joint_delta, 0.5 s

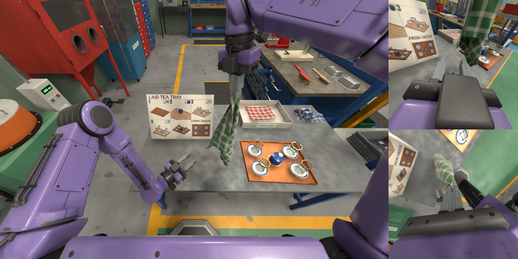R joints 144 19 57 77 90 134 39, 471 -128 1304, -15 -15 -98, -69 -69 21, 2. L joints 107 6 18 127 -73 105 -60, 419 16 977, 70 -71 -9, -71 -70 0, 34. Torso joints 829. Base. Head 0 50. Camera 127 0 1541, 64 0 -77, 0 -100 0

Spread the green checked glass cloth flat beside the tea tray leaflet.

R500500500500500500500503 L501476502448499450562500
